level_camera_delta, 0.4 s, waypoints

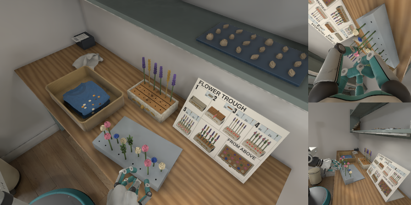R -39 657 213, 39 49 78, -89 0 45, 43, tips 0 -24 147, -11 3 116, 19 26 147, -19 26 147, 21 7 90. Base. Camera 847, 1 76 65, 100 -2 0

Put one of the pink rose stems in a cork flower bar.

R523509551498498501501t500500500i498501496m500500500r500500501l499500503 B500500500
